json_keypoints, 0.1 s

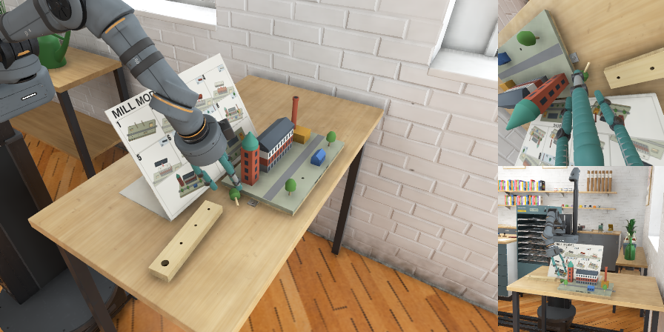R 645 268 73, 6 41 -91, 37 -86 -36, 61. Base. Camera 1066 -281 650, -43 66 -61, 84 54 0
{"arm": {"points": [637.3, 219.0, 182.4, 630.1, 303.3, 88.0, 660.0, 233.5, 58.6]}, "base": [0.0, 0.0, 0.000]}

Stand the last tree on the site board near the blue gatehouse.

{"arm": {"points": [639.6, 222.9, 174.4, 633.1, 305.4, 79.3, 661.6, 239.0, 51.3]}}
